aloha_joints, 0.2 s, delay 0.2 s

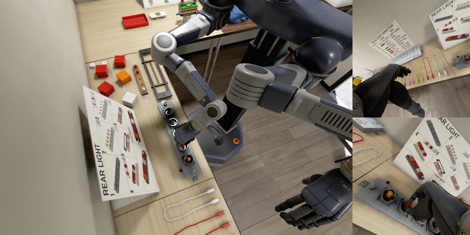R joints -9 85 -105 80 52 -88 113, 472 91 54, 0 0 -100, 96 -29 0, 1, tips 15 36 124, 16 60 125, 6 45 63, -10 42 56, -22 42 51. L joints -5 110 74 101 -75 -106 -92, 400 439 299, 0 0 -100, -100 0 0, 96, tips 15 12 123, 21 -106 124, 4 -106 125, -13 -107 122, -28 -104 102. Torso joints 540. Base. Camera 693 272 792, -33 -36 -87, -79 61 4
[-0.086, 1.914, 1.286, 1.769, -1.311, -1.845, -1.613, 1.00, 0.015, 0.012, 0.123, 0.021, -0.106, 0.124, 0.004, -0.106, 0.125, -0.013, -0.107, 0.122, -0.028, -0.104, 0.102, -0.164, 1.488, -1.832, 1.398, 0.914, -1.531, 1.976, 0.01, 0.015, 0.036, 0.124, 0.016, 0.060, 0.125, 0.006, 0.045, 0.063, -0.010, 0.042, 0.056, -0.022, 0.042, 0.051, 0.540, 0.000, 0.000, 0.000]

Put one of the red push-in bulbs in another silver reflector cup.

[-0.086, 1.916, 1.284, 1.769, -1.312, -1.847, -1.614, 1.00, 0.015, 0.012, 0.123, 0.021, -0.106, 0.124, 0.004, -0.106, 0.125, -0.013, -0.107, 0.122, -0.028, -0.104, 0.102, -0.160, 1.500, -1.818, 1.409, 0.926, -1.548, 1.969, 0.00, 0.017, 0.050, 0.119, 0.018, 0.047, 0.121, 0.006, 0.045, 0.063, -0.010, 0.042, 0.057, -0.022, 0.042, 0.050, 0.540, 0.000, 0.000, 0.000]
